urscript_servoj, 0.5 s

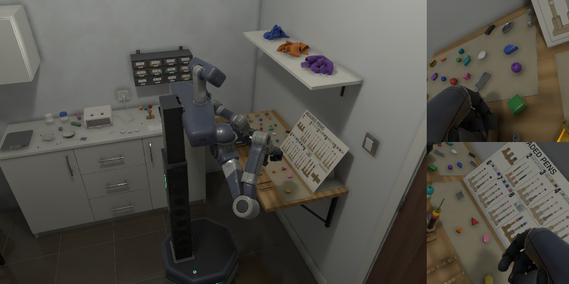R joints 83 67 -50 136 90 -98 15, 320 -231 1067, 0 0 -100, 87 49 0, 13, tips 17 27 106, 18 66 108, 6 43 74, -10 40 66, -21 39 59. L joints 52 60 -103 123 21 -102 96, 408 184 887, 0 0 -100, -87 -50 0, 11, tips 17 -29 106, 18 -65 107, 6 -43 75, -10 -40 66, -22 -39 60. Torso joints 578. Base. Camera -297 -1358 2062, 23 79 -57, 96 -28 0
servoj([1.4429, 1.1754, -0.8773, 2.3741, 1.5717, -1.7080, 0.2587]) # right
rq_move(221) # right
set_thumb([0.017, 0.027, 0.106]) # right
set_index([0.018, 0.066, 0.108]) # right
set_middle([0.006, 0.043, 0.074]) # right
set_ring([-0.010, 0.040, 0.066]) # right
set_little([-0.021, 0.039, 0.059]) # right
servoj([0.9155, 1.0465, -1.7952, 2.1393, 0.3675, -1.7747, 1.6684]) # left
rq_move(227) # left
set_thumb([0.017, -0.029, 0.106]) # left
set_index([0.018, -0.065, 0.107]) # left
set_middle([0.006, -0.043, 0.075]) # left
set_ring([-0.010, -0.040, 0.066]) # left
set_little([-0.022, -0.039, 0.060]) # left
set_torso([0.578])
set_base([0.000, 0.000, 0.0000])

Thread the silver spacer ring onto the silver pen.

servoj([1.4416, 1.1748, -0.8787, 2.3746, 1.5700, -1.7072, 0.2597]) # right
set_middle([0.006, 0.044, 0.073]) # right
servoj([0.9082, 1.0303, -1.8165, 2.1121, 0.3437, -1.7535, 1.6755]) # left
rq_move(226) # left
set_little([-0.021, -0.039, 0.059]) # left
